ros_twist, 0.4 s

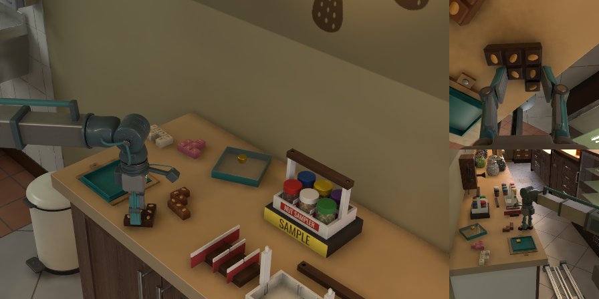R 647 429 30, 0 0 -100, 68 -74 0, 47. Base. Camera 1672 -304 1023, -59 60 -54, 70 71 2

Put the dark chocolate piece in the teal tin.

twist: {linear: {x: -0.047, y: 0.009, z: 0.114}, angular: {x: 0.00, y: 0.00, z: -0.57}}
gripper: {position: 0.041}
cmd_vel: {linear: {x: 0.000, y: 0.000}, angular: {z: 0.000}}
